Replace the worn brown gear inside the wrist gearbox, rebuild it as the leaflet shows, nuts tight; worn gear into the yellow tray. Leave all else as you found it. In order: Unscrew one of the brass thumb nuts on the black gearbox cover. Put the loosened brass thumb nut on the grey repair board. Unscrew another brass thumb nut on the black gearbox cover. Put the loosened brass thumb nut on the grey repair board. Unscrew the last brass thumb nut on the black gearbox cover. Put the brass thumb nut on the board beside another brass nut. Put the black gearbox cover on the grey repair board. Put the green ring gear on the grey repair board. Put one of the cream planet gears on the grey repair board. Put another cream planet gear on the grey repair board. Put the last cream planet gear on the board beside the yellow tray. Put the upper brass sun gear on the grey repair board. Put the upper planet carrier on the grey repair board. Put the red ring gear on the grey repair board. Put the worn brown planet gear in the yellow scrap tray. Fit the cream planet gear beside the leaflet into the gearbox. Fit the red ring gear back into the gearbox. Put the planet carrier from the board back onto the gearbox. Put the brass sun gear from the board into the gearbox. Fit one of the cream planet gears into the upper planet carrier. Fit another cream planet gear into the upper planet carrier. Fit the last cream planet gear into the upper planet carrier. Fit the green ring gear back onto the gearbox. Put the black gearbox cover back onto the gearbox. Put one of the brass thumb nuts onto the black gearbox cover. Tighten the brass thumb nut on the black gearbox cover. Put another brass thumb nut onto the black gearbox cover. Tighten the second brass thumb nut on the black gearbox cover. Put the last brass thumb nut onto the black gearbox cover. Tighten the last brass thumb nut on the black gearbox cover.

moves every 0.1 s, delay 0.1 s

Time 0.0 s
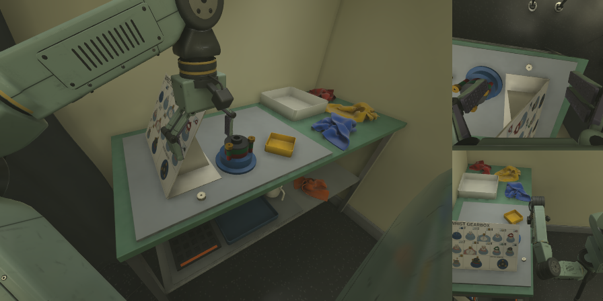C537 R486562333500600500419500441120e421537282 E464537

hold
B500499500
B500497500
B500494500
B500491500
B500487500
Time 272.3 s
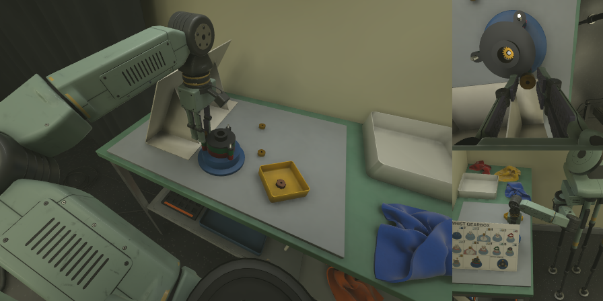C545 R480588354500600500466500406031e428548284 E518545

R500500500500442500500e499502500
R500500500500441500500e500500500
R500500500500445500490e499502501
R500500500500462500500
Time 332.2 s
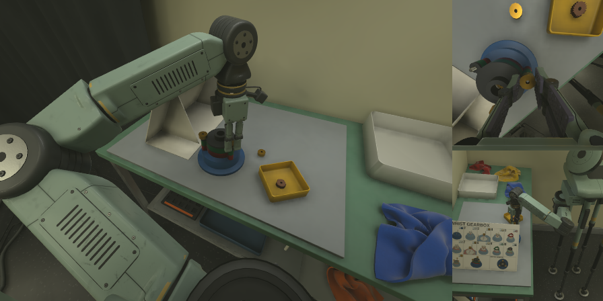C545 R501588344501600500516500401025e431553293 E518545

R499500500500560500500e500498499
R499500500500561500500e500501501
R499500500501560501500e500503502
R499500500501556501510e500497498
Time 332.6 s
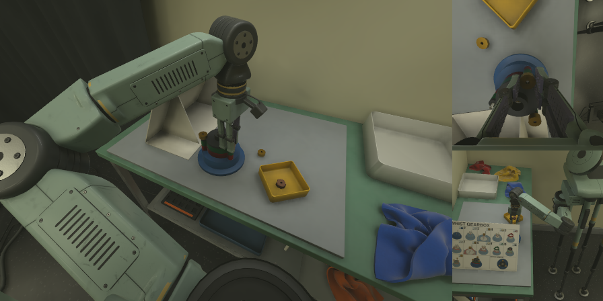C545 R501588344501600500425500434025e430553293 E518545

R499500500500538500506e501494497
R499500501500514500500
R500500500500481500500
R501500500500454500500
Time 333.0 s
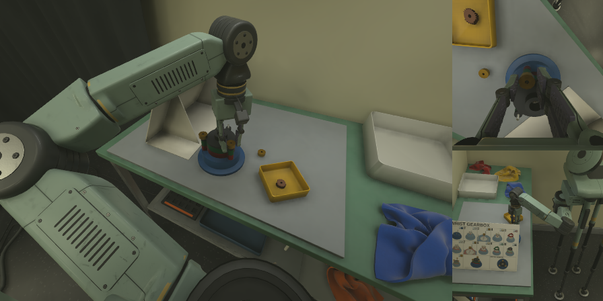C545 R500588344500600500404500472031e431552292 E518545

R500500500500441500500e503484491
R500500500500439500500e501495497
R500500500500439500500e500498498
R500499500500439500500e500499499
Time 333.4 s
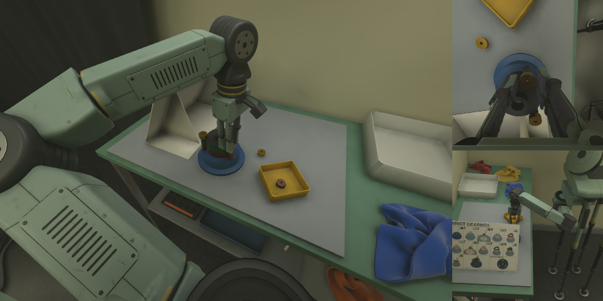C545 R501588344500600500450500413031e431546289 E518545

R500500500500441500500e499502501
R500500500500440500500e499500500
R500500500500440500500e500498498
R500500500500439500500e500501500
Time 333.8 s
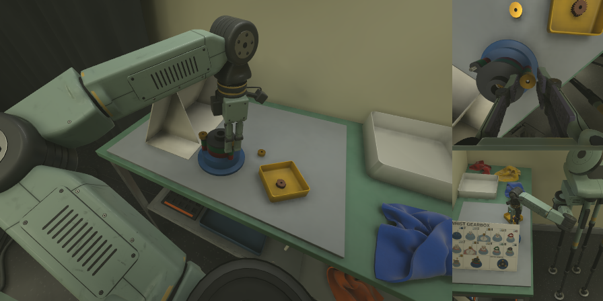C545 R501588344500600500547500412031e432546289 E518545

R500500500500440500500e499502500
R500500500500440500500e500498499
R500500500500440500500e499500500
R500500500500440500500e498505502
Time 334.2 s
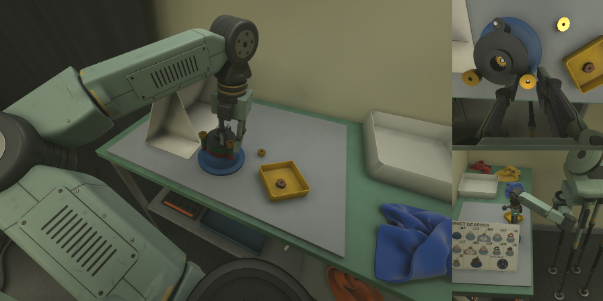C545 R501588344500600500596500471031e432546289 E518545

R500500500500439500500e499505502
R500500500500440500500e500500499
R500500500500439500500e500500500
R500500500500443500490e500499500
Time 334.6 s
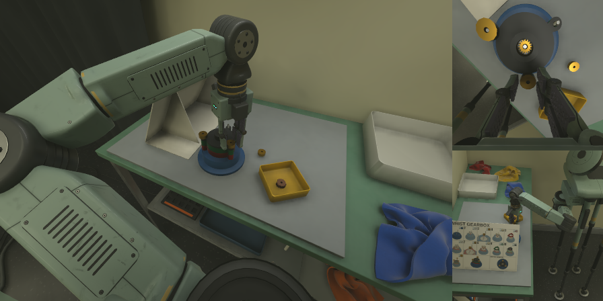C545 R501588344500600500582500557031e431546289 E518545

R500500500500463500500
R500500500500483500500e500498498
hold
R500500500500499500500
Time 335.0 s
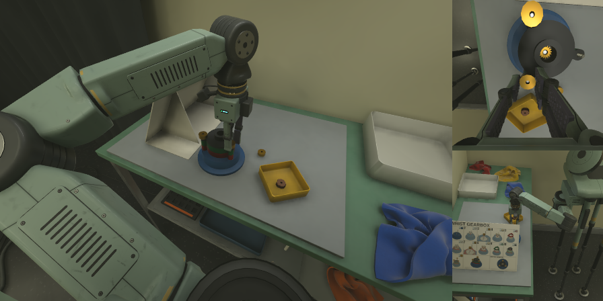C545 R501588344500600500537500593025e432546289 E518545

hold
hold
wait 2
R500500500500525500500
R500500500500550500500
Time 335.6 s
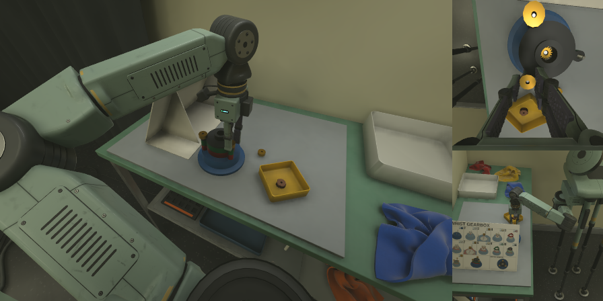C545 R501588344500600500550500587025e431548290 E518545

R500500500500559500500e498517510
R500500500500560500500e499508505
R500500500500561500500e499504502
R500500500500559500500e500497498
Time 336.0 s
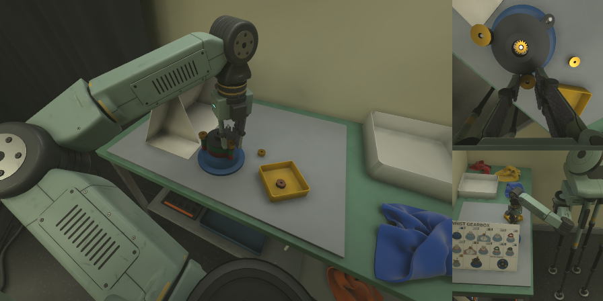C545 R501588344500600500599500516025e431553293 E518545

R500500499500559500500e500502501
R499500499500559500500e499503501
R499500500500560500500e500498499
R499500500500560500500e500499499
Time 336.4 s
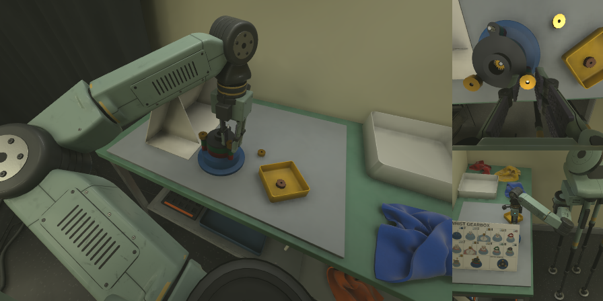C545 R501588344500600500574500433025e430553293 E518545

R499500500500560501500e500501500
R499500500500561501500e500497498
R499500500501560500500e500497498
R499500500501559500500e499502500
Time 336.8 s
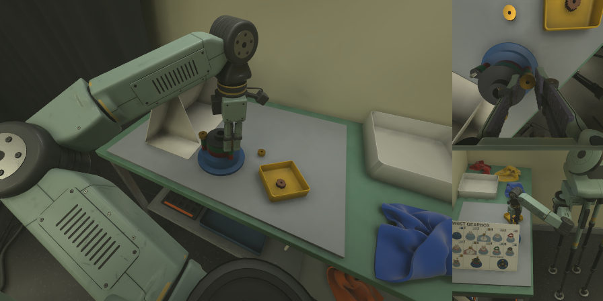C545 R501588344501600500493500400025e431552293 E518545

R499500500501559501500e500501500
R499500500500560501500e500501501
R499500500500559501500e500501501
R499500501500557500510e500495497
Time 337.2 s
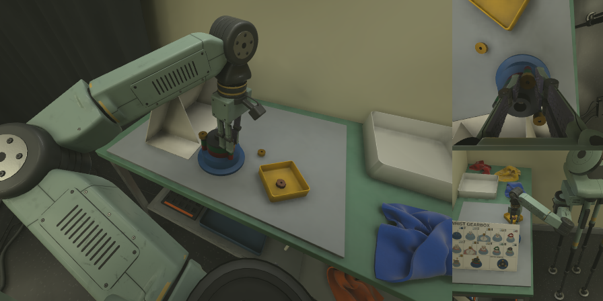C545 R501588344500600500418500442025e430553293 E518545

R499500501500538500506e500494496
R500500500500514500500
R500500500500482500500
R500500500500455500500
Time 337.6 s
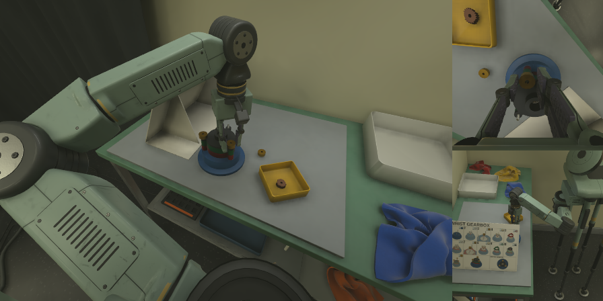C545 R501588344501600500408501461031e431550291 E518545

R500500500500444500500e502485491
R500500500500441500500e501496498
R500500500500441500500e500499499
R500500500500441500500e500500500
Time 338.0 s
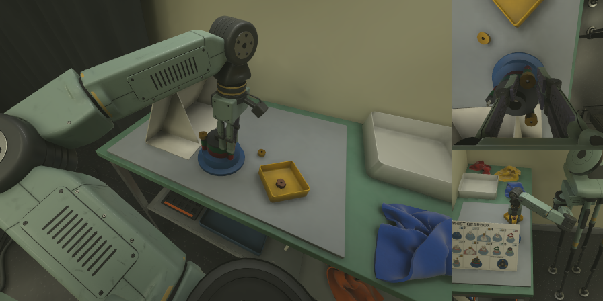C545 R501588344500600500459500409031e431547289 E518545

R500500500500442500500e499503502
R500500500500442500500e500501501
R500500500500443500500e500499499
R500500500500442500500e500499499
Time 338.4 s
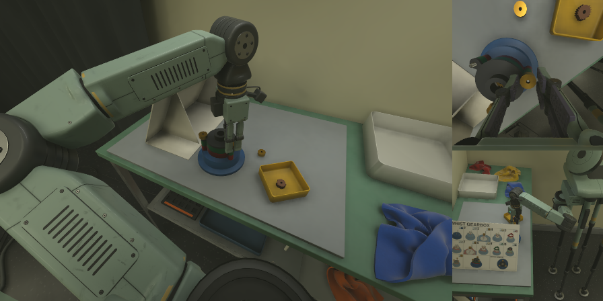C545 R501588344500600500543500410031e431547289 E518545

R500500500500442499500e500498498
R500500500500441499500e500498498
R500500500500441500500e500501501
R500500500500441500500e500500500
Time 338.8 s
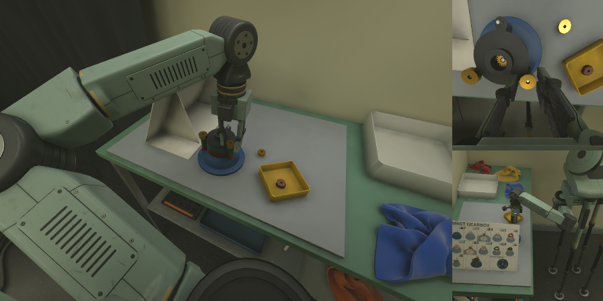C545 R501588344500600500599500486031e431546289 E518545

R500500500500441500500e500500500
R500500499500445500483e499504502
R500500500500462500500e499505503
R500500500500483500500
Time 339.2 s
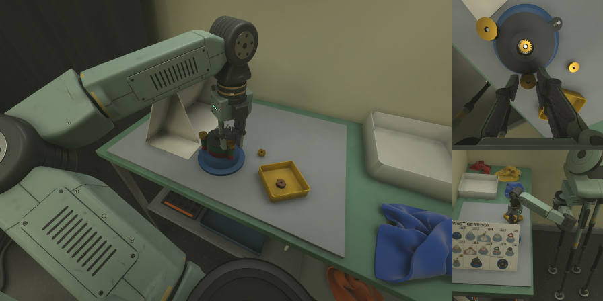C545 R501588344500600501582500557026e431547290 E518545

hold
hold
hold
hold
